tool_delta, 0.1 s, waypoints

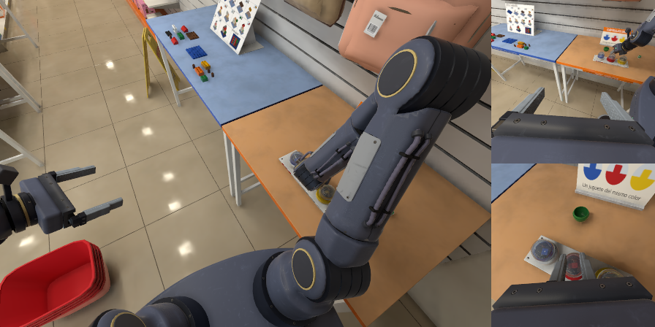R 245 636 432, 34 74 58, 86 0 -50, 25. L -327 435 245, 56 50 66, 74 7 -67, 110. Base. Camera 717, 0 82 58, 100 0 0

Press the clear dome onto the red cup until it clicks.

R493500507500499501499 L500500501 B500500501
